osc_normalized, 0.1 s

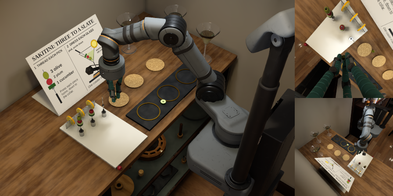R 542 131 171, -1 0 -100, 100 0 -1, 16. Camera -268 945 1369, 42 -54 -73, -78 -62 1

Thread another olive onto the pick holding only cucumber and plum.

[0.085, 0.113, 0.005, 0.000, 0.000, 0.000, 0.82]
